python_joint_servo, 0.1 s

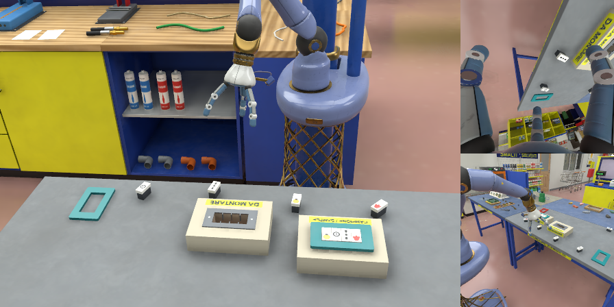R joints 69 32 68 105 -47 48 23, 553 -162 175, 35 -13 -93, 93 -6 36, 142, tips 0 -82 147, 71 41 147, -71 41 147. Torso joints 531. Base. Camera 1783 201 847, -81 -25 -53, -26 96 -6
arm.servo_j([1.205, 0.556, 1.193, 1.825, -0.823, 0.843, 0.407])
arm.gripper.move(0.142)
arm.move_thumb(0.000, -0.082, 0.147)
arm.move_index(0.071, 0.041, 0.147)
arm.move_middle(-0.071, 0.041, 0.147)
torso.move(0.531)
base.move(0.000, 0.000, 0.000)

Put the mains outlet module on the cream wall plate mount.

arm.servo_j([1.257, 0.585, 1.281, 1.839, -0.876, 0.813, 0.465])
